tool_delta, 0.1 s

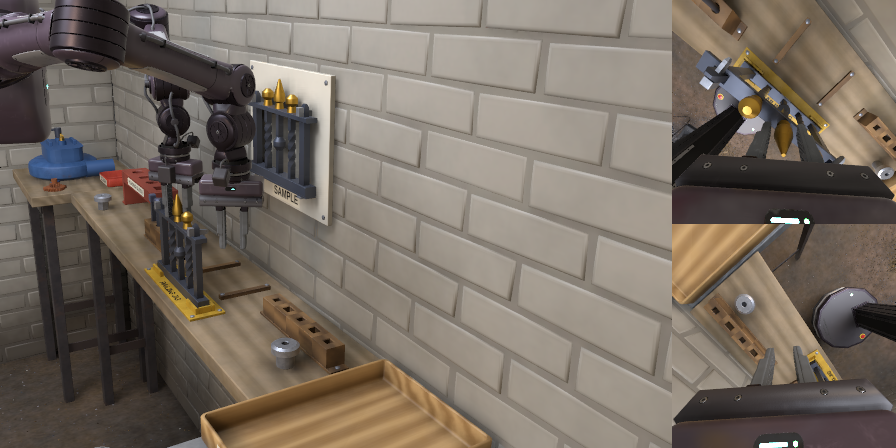R -178 418 1155, -1 100 1, -100 -1 -3, 26. L -340 448 1416, 1 100 0, 93 -1 -36, 35. Base. Camera 1458, 1 31 95, 100 -3 0

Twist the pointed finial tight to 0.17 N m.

R500500500500500500500 L500500500500500500481 B500500500
